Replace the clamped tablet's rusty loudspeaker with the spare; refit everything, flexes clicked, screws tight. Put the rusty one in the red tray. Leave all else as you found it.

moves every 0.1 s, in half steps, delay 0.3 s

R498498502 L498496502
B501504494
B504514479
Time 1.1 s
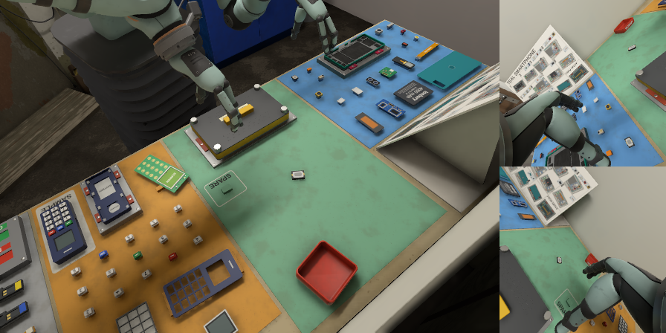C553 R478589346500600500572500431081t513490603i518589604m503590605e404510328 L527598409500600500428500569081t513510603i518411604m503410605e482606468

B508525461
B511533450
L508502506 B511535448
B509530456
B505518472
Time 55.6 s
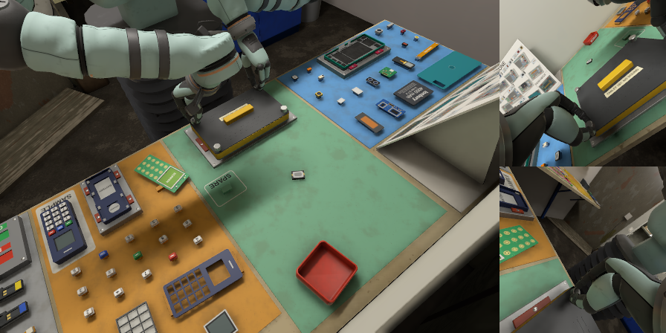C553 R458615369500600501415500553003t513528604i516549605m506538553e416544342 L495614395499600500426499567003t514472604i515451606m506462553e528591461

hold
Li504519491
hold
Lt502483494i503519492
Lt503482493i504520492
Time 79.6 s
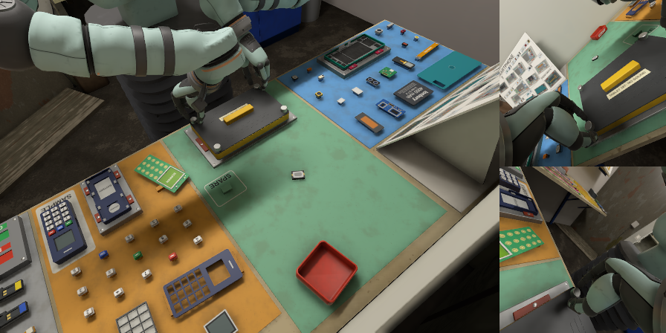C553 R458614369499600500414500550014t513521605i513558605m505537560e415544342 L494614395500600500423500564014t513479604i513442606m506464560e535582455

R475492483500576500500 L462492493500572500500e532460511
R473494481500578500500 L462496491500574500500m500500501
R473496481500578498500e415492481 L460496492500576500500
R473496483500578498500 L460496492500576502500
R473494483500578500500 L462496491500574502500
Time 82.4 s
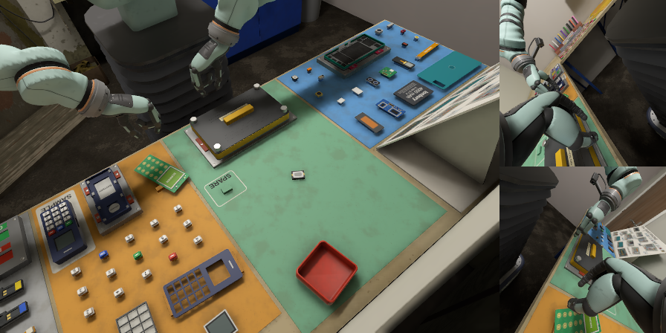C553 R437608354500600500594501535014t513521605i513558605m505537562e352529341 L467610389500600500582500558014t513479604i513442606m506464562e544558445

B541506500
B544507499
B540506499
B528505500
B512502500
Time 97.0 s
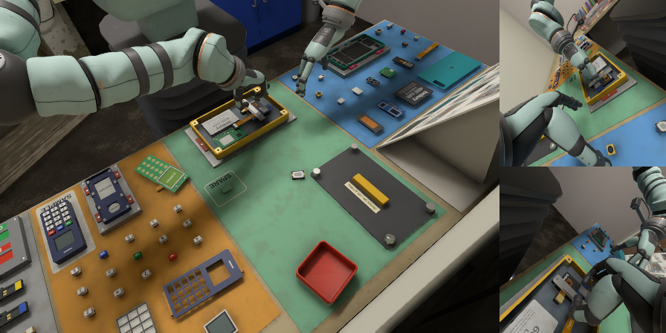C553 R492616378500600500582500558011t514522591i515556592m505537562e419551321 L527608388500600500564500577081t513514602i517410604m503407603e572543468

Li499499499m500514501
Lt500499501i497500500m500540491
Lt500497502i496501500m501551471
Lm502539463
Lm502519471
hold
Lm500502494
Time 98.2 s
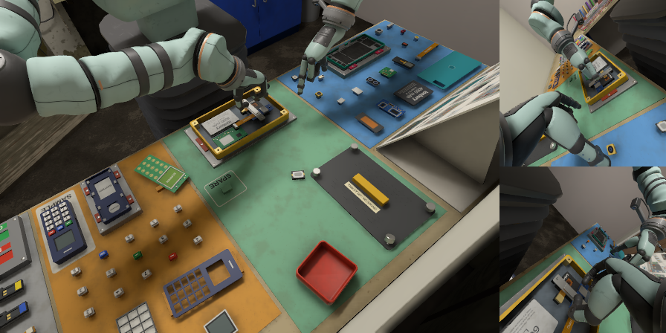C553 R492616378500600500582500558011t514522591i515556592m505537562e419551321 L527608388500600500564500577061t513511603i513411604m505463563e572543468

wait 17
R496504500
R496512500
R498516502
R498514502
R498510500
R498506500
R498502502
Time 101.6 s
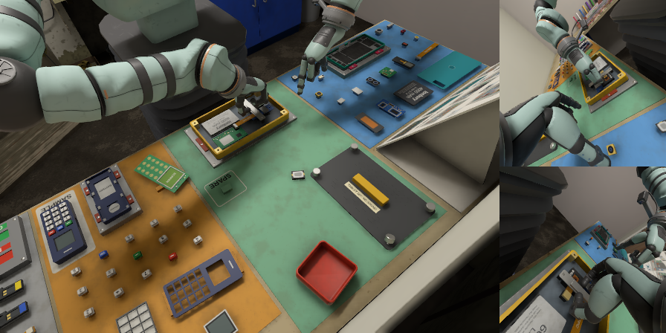C553 R492620378500600500582500558005t514526591i515550592m505537562e418554322 L527608388500600500564500577061t513511603i513411604m505463563e572543468

Rt501504499i501497498m500500497
Rt501504499
Rm500500497
R496496500i500496498m500500497
hold
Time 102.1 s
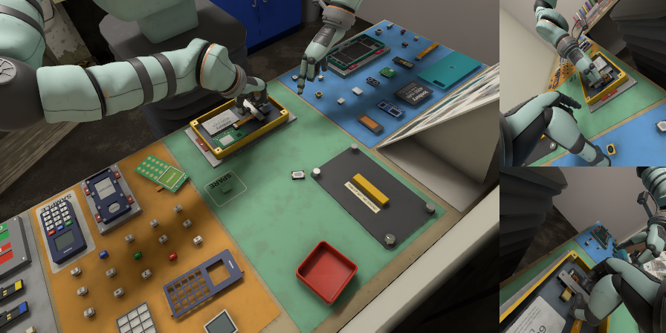C553 R492620378500600500582500558004t515525590i516548591m505537560e418554322 L527608388500600500564500577061t513511603i513411604m505463563e572543468

R498494502m500500497
R498490500
R496486500
R496486502m500501498
R498484502
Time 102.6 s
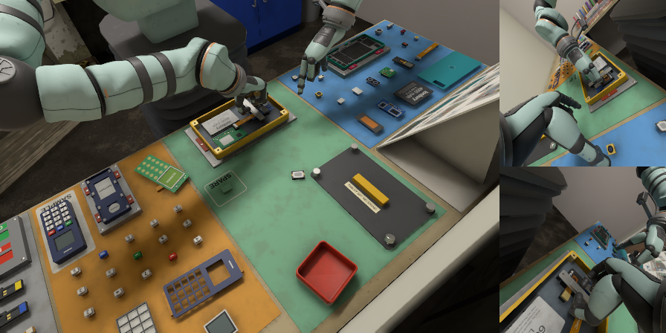C553 R492619378500600500582500558004t514526590i515548592m505537556e418553322 L527608388500600500564500577061t513511603i513411604m505463563e572543468

R498484500
R498490500
hold
hold
hold
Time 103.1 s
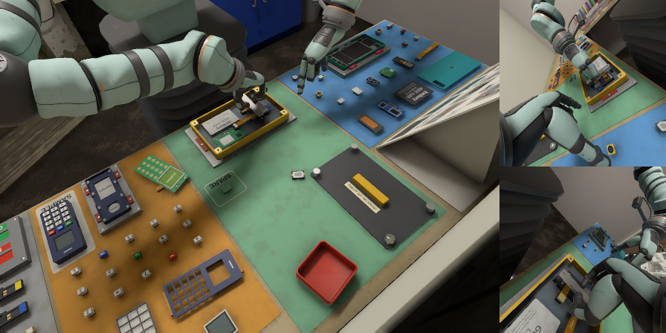C553 R492616378500600500582500558005t515526591i515548592m505538554e418551321 L527608388500600500564500577061t513511603i513411604m505463563e572543468

hold
R500490488 L492498498500494500500t500492501i500508501
R499484472 L484500495500486500500t500489498i500514494
R500488450 L476502491500480500500t500486492i500515489
R501494426500498500500 L470502489498474500500t500487487i500512487
R503498414 L467502487498470500500t500489489i500510492
R504498408500498500500 L465502485498468500500t500489493i500510497
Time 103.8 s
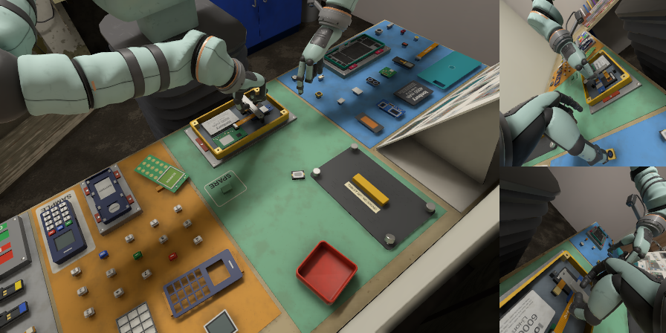C553 R492615372500600500582500558005t515526591i515548592m505538554e416547320 L524608386499600500557500582042t513499602i513426600m505463563e572545467

R504498406 L463504485498466500500t501490497i501510499
R502502410498496500500 L463504487498466500500t501490499i501505500
R501518426 L465502487496466500500t501491500i501505500
R502536444 L465504485496466500500t500498500i500501499
R501540468 L465504485498466500500t500500499i501507498m500500498
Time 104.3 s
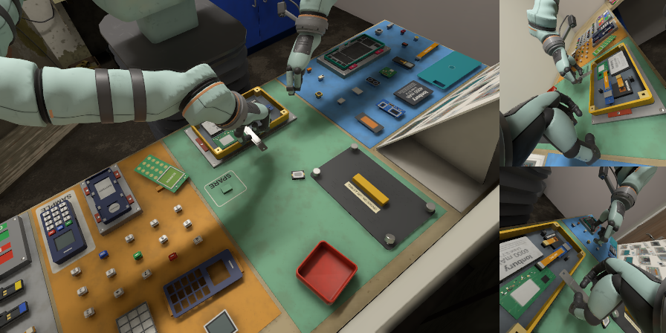C553 R493615347500600500580500560005t515526591i515548592m505538554e409545318 L515610383500600498529502596019t514483591i514440592m505463563e569557462

R500534490 L463502487498466500500t500503500i500503500m500501500
R498524500t499504498 L463504487498466500500t500498500
R498514504t499503499i500497499 L465504487498466500500t500499499i500501500m500500501
R498506502t500501500i500499500 L465504487498466500500t500492497i501507497m500500498
Rt500499500i500501500 L465504485498466500500t500498500i500501500m500499500e454550454
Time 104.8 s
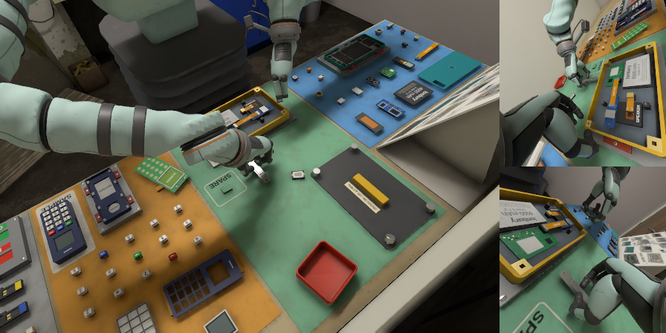C553 R494624338500600500580500560005t515526591i515548592m505538554e409552320 L507611379500600496500504600013t514480590i515445591m505464562e564569454

Rt501498500 L465504485498468498500t501495499i501504499m500500499
Rt501497500i500503500 L465504485498468498500t500501502i499496502m500500501
Rt500497500 L465502487498466498500t500501501
R498494502t499496500i499507500m500500501 L465502487498466498500
R500484502i499508500m500499504 L470502489498470498500
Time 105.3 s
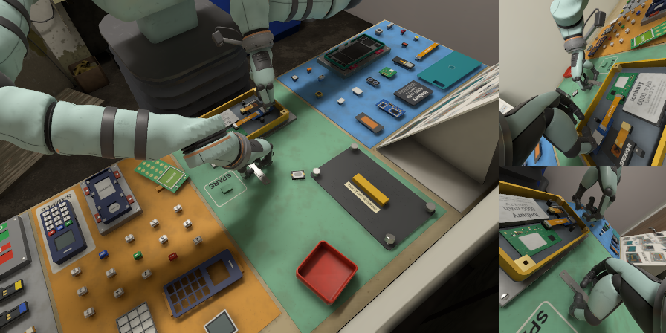C553 R494626339500600499580500560006t515524591i515549591m505538554e410553320 L497613375502600495469506595006t515475589i515449590m505463562e552584442

R500472502t499499500i499506500m500500505 L474502491498476498500t500501500
R500468502t500502500i500502500m500500505 L484504495498484498500
R500472504m500500504 L492506498498492498500
R500482504i500499500m500499503 L498504502
R500492502m500499502
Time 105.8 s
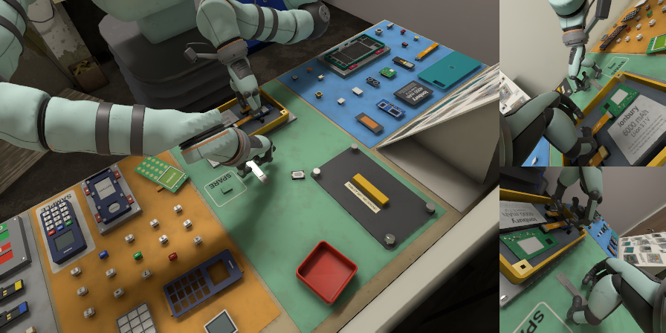C553 R493622338500600499580500560014t514520591i514557591m505537558e409552319 L489615371504600494444507583009t514476590i514445592m505464562e531599436

hold
hold
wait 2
Le508494496
R502496504 L502496502
hold
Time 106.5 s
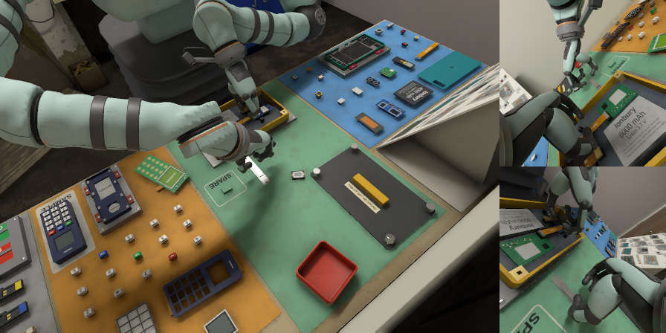C553 R493620339500600500580500560011t514523590i514556591m505536562e409550319 L489616371505600493443508581010t514476590i514445592m505464562e528600436

R500498502
hold
L498498502
L498502502
L498512504
L498516502
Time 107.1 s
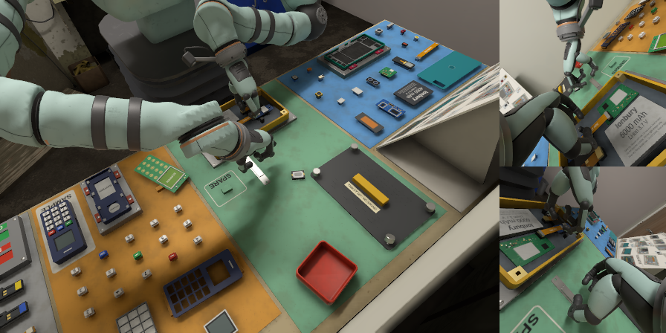C553 R494620339500600500580500560011t514523590i514556591m505536562e409550319 L489616371505600493443508581010t514476590i514445592m505464562e529599436

L500514502
L500512502500500502500
L500508502
hold
L498500502
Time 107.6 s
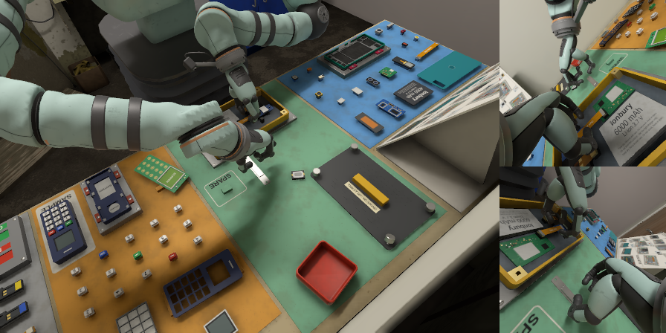C553 R494620339500600500580500560011t514523590i514556591m505536562e409550319 L489619371505600493443508582010t514476590i514445592m505464562e530599436

Lt500497500i500503500
Lt501495500i501505500
Li501505500
L500498502t500497500i501505500
Li501505500
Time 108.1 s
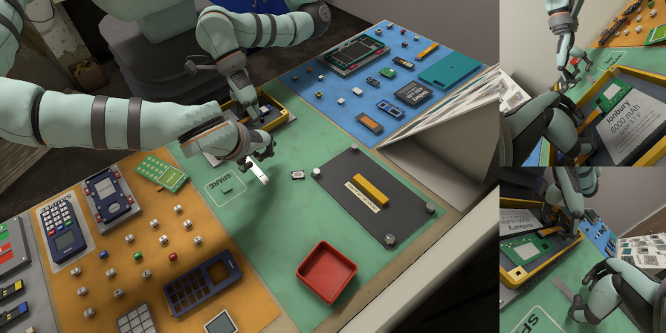C553 R494620339500600499580500560011t514523590i514556591m505536562e409550319 L489621371504600493443508581009t514476590i514445592m505464562e531598437

Li500505500
Lt500503500i500501500
Lt500499498i500503497m500500499
Li501503497m500500498
Lt500496499i501505498m500500497
L498496504
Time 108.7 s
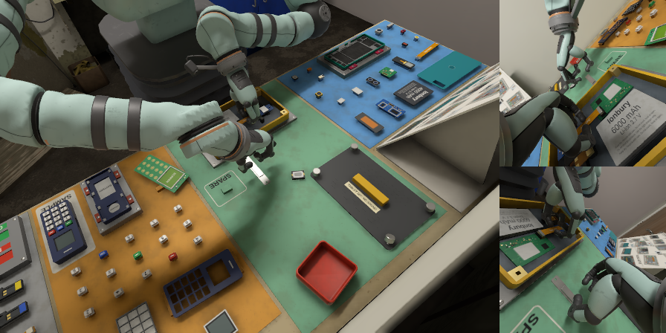C553 R494620339500600500580500560011t514523590i514556591m505536562e409550319 L489621371504600493443508581003t515473591i515452592m505464562e531598437

L498494504m500500498
hold
L498496502m500500499
L498494502
hold
L498492502
hold
Lt501497498i501506497
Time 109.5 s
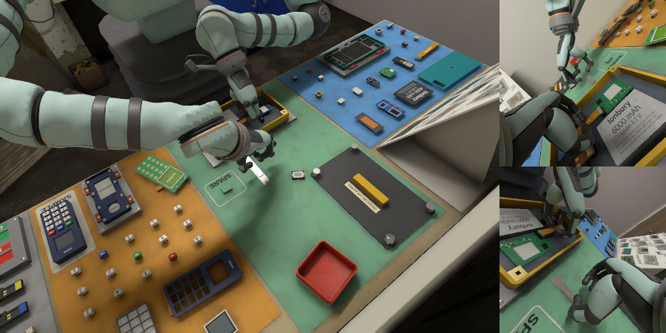C553 R494620339500600500580500560011t514523590i514556591m505536562e409550319 L489620371504600494443508581000t515471590i516453592m505464558e531599437

L500494502
hold
L498494502
Le506496494
L500496502
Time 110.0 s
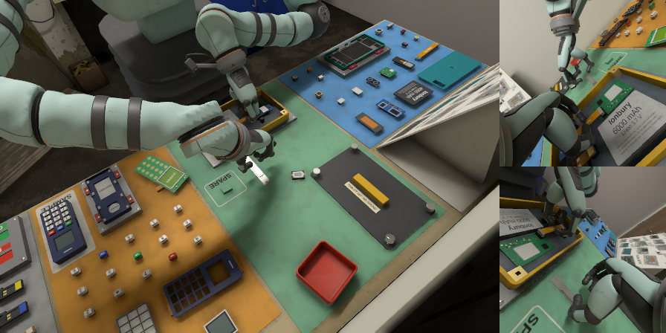C553 R494620339500600499580500560011t514523590i514556591m505536562e409550319 L489620371504600493443508582000t515472590i516453592m505464558e531599437

L500496502
L500494502
L500494502
hold
L500494502
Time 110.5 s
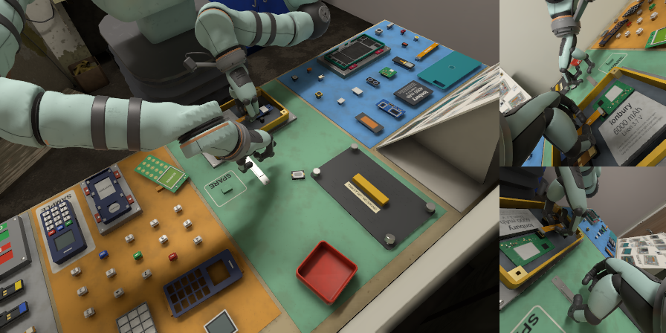C553 R494620339500600500580500560011t514523590i514556591m505536562e409550319 L489619371504600493443508581001t515472590i516454592m505464558e531599436

hold
hold
L498496502
L498494502
hold
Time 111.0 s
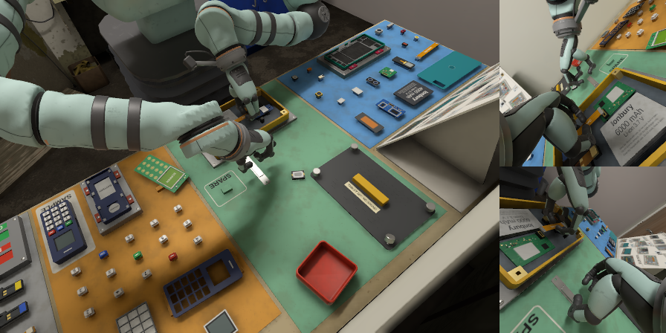C553 R494620339500600500580500560011t514523590i514556591m505536562e409550319 L489618371504600493443508581001t515472590i516454592m505464558e531599436

L500496502
L500496502
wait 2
Rt500498500i500502500 L504484506500508500500
R500494504 L512474510500518500500
R500480506500502500500 L525480517500530500500
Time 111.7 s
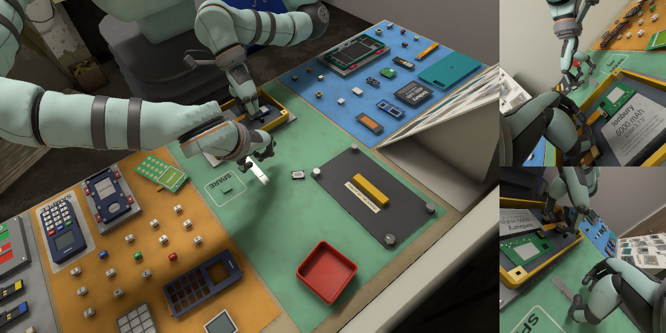C553 R494620339500600500580500560011t514523590i514556591m505536562e409550319 L489618371504600493443508581001t515472590i516454592m505464558e530599436

R500468512500508500500 L533488523502544502500
R503474528500530500500 L537492525504550502500e609406528
R504486544498552500500 L537492525504550500500e594406538
R502494554500560500500 L537492525502550500500e576414549
R502496558502562500500 L535492523502550502500
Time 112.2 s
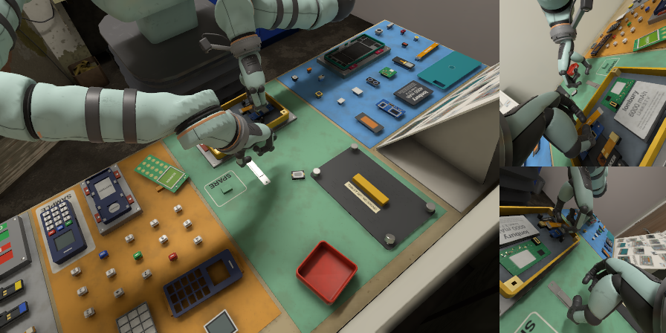C553 R494616340500600499583501555014t514521590i514558591m505536562e408547318 L495614375502600494467507594001t515472590i516454592m505464558e545589438

R504496556502564500500 L535492523504550502500
R506496554500566498500 L537492523504552500500
R506498554500566498500 L537494523502552500500
R506498556500566498500 L535494523502552500500
R504496556500566500500 L535492525504552500500
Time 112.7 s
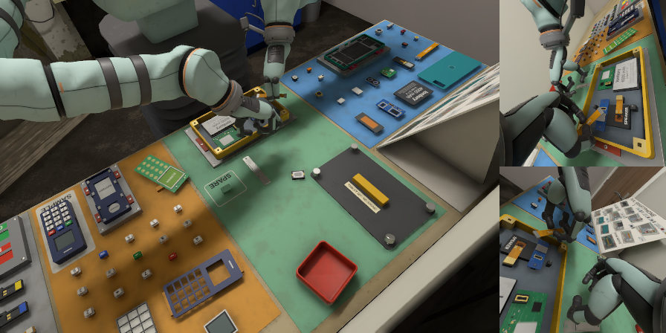C553 R495615355499600500600501501014t514521590i514558591m505536562e410547319 L505613381500600496514504599001t515472590i516454592m505464558e565566451

R504496556500566500500e576546543 L537492523504550500500
R504498556500564500500e580544551 L537494523504550500500
R502500554498562500500e576544559 L535494521502550498500
R502502544498550500500 L531492519502544498500
R501504530498534500500 L525492515502538498500
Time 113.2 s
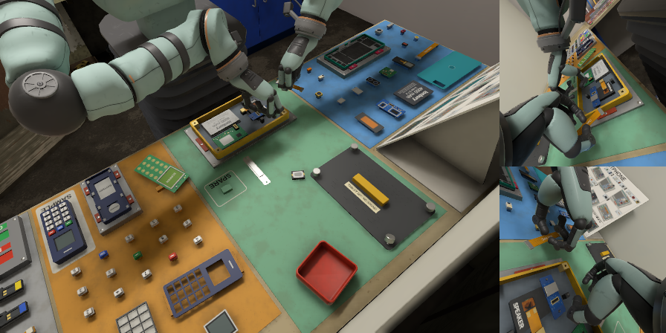C553 R498615371500600501578500438014t514521590i514558591m505536562e429565330 L516612388499600499563501578001t515472590i516454592m505464558e572542460

R499504516500518500500 L512494510500524498500
R496500504500506500500
R496498500 L496498500502502500500
hold
hold
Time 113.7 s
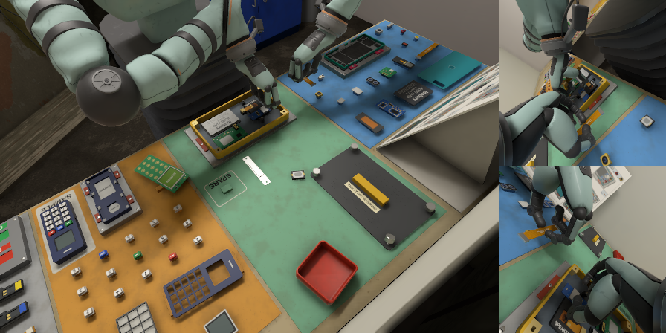C553 R499616378500600500558500419014t514521590i514558591m505536562e439571338 L522611391500600499582500558001t515472590i516454592m505464558e572537461

hold
hold
R496498500
R494498498 L494498500
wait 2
L498496500
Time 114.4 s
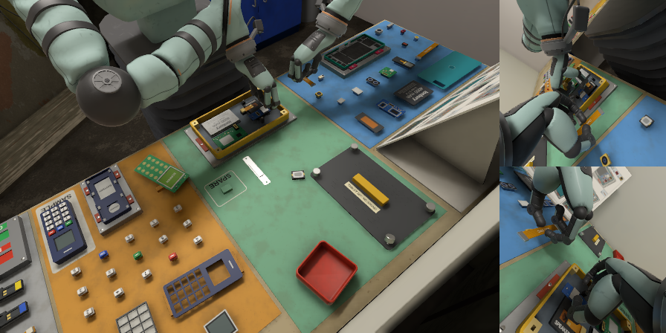C553 R498616378500600500558500419014t514521590i514558591m505536562e439571338 L522611391500600500582500557001t515472590i516454592m505464558e572537461

hold
R498500500500502500500
R498508500
R498514500500502500500
R498516500
R498512500
R498508502
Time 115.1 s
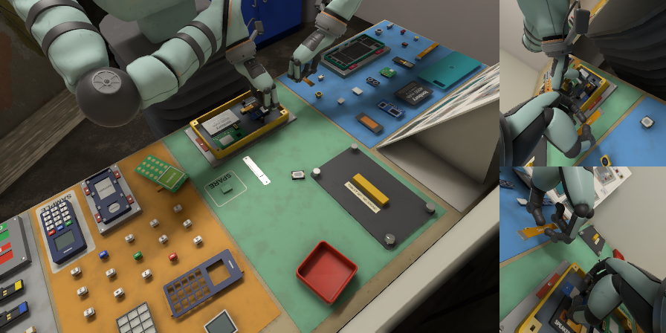C553 R498617378500600500557500418014t514521590i514558591m505536562e438571339 L522611391500600500582500557001t515472590i516454592m505464558e572537461

R498504502
R498500500
hold
R496498500
Rt500502500i500498500
